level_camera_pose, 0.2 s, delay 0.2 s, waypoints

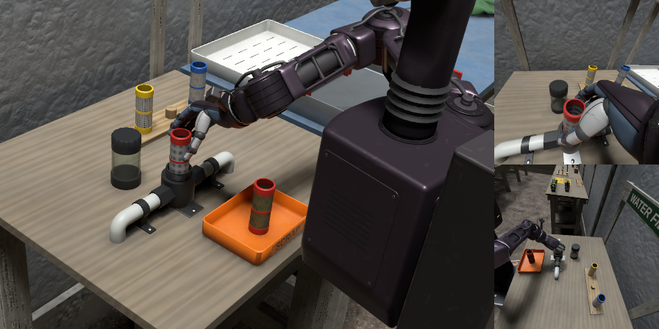R -49 635 1012, -52 83 -19, -36 -1 93, 68, tips 13 -1 105, 17 79 106, 4 80 106, -11 80 102, -23 80 90. Camera 765, 6 55 83, 99 -11 0
R488659503448583481464499593068t500500500i500500500m500500500r500500500l500500500

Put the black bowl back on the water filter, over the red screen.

R487650504456587478453498588069l500501499
